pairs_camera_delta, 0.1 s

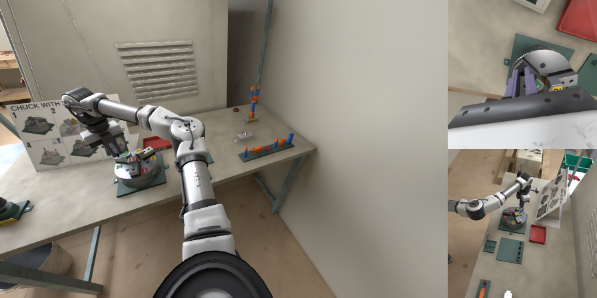R -440 15 610, -1 74 68, 65 -51 56, 12. Base. Camera 546, 0 -74 -67

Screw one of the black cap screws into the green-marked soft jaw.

position x=+0 y=+3 z=+3 grip=-12 | base forward=+0 left=+0 turn_left=+0.0
